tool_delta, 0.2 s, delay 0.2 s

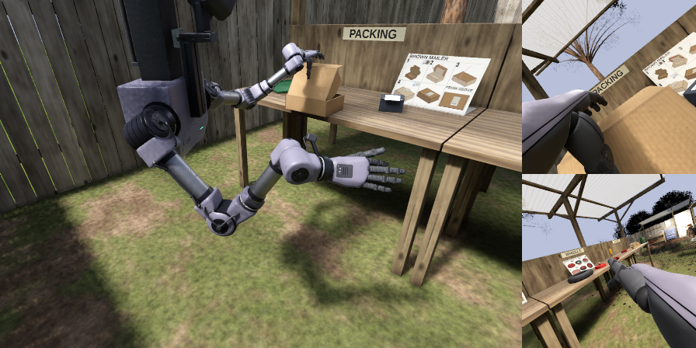R 279 379 712, 59 47 66, 80 -25 -54, 5, tips 56 104 74, 26 102 126, 5 147 108, -20 142 100, -44 121 87. L 292 252 1660, 41 80 44, -55 60 -59, 96, tips 15 25 117, 27 -119 116, 5 -119 117, -17 -119 114, -42 -114 94. Base. Camera 1332, -1 48 88, 100 3 0

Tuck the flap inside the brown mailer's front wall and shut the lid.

R500500500500500500499t500500500i500500500m500499500r500501500l500501499 L499516521501499499500t500500500i500500500m500500500r500500500l500500500 B500500500
